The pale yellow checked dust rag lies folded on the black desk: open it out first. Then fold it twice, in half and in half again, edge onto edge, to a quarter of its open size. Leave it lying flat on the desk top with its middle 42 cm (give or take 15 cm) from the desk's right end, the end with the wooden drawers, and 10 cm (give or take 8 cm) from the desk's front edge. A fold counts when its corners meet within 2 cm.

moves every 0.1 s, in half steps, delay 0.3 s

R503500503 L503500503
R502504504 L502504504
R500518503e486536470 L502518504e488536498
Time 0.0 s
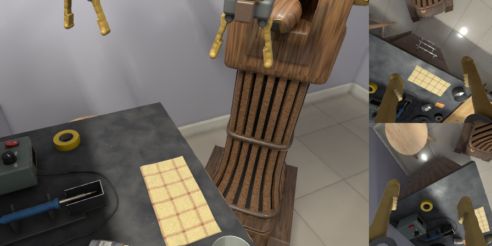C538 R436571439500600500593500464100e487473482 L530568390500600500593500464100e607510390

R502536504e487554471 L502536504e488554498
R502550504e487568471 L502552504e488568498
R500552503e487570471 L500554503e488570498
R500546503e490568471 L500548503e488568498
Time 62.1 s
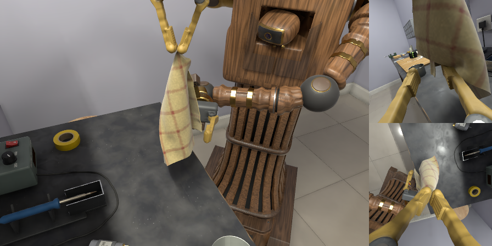C538 R497552366497599490401498512000e521493449 L507602368485486402401500515039e587594408

hold
hold
hold
hold
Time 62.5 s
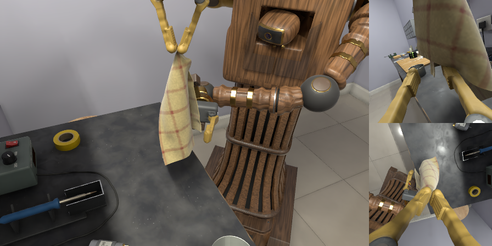C538 R497552366497599490401498512000e521493449 L507602368485486402401500515039e587594407

L500496494499500499461
L500494486
L499492484
L500494489
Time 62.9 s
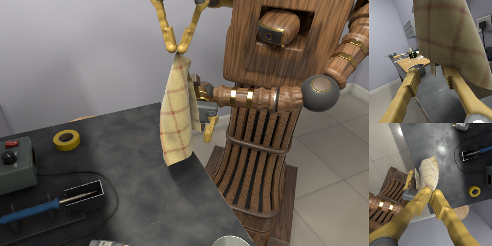C538 R497552366497599490401498512000e521493449 L507602368485486402401500515039e587594408

hold
hold
hold
hold
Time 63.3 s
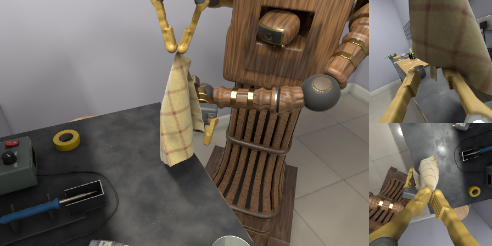C538 R497552366497599490401498512000e521493449 L506601366485486402401500515039e587593407

hold
hold
hold
hold
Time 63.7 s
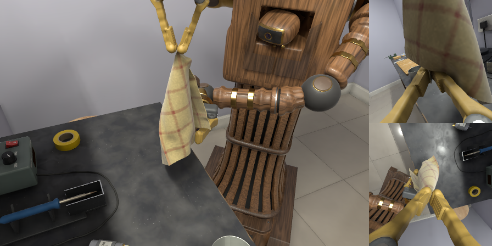C538 R497552366497599490401498512000e521493449 L506601365485486402401500515001e587593407

hold
L501496501
hold
hold
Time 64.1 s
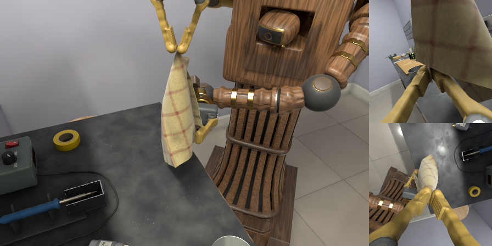C538 R497552366497599490401498512000e521493449 L506601365485486402401500515001e587593407

hold
hold
hold
hold
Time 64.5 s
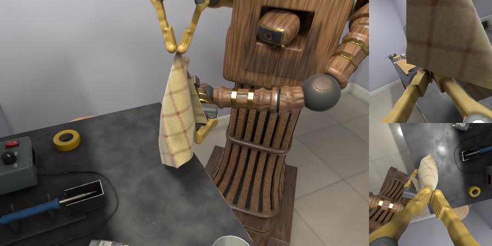C538 R497552366497599490401498512000e521493449 L506601365485486402401500515001e587593407

hold
hold
hold
hold
